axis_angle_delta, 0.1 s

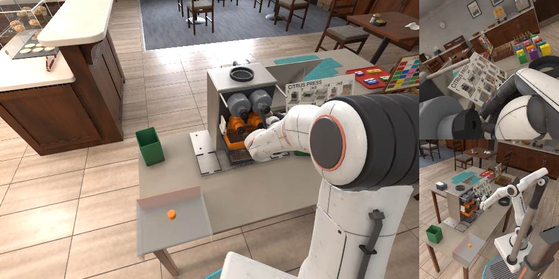R 732 149 242, 80 36 -48, 42 -91 1, 0, tips 23 53 176, 34 74 178, 9 72 175, -14 61 79, -31 60 72. Base. Camera 15 184 827, 63 23 -74, 34 -94 0

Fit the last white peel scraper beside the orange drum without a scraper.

position: 0.2 0.2 0.1; rotation: 0.92 -0.39 0.02 0.7; gripper: 0.0; thumb: 0.0 -0.1 0.0; index: 0.0 0.1 0.0; middle: -0.1 0.1 0.0; ring: -0.1 0.0 0.0; little: 0.1 0.0 0.0
base: 0.0 0.0 0.0
